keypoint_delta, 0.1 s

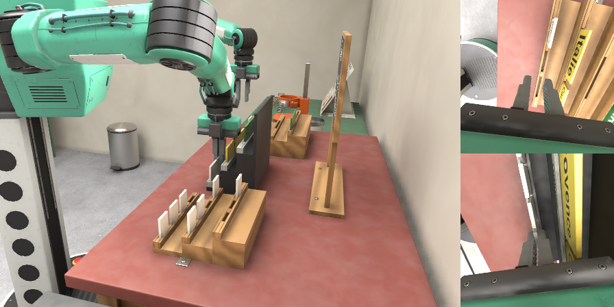R -25 364 927, 0 100 0, 96 0 -27, 4. L 49 268 1298, 0 100 -1, 96 0 -27, 20. Base. Camera 1223, 1 35 94, 100 -2 0

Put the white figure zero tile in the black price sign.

R499499499486500506517499498 L499499500500500500500500500 B500500500
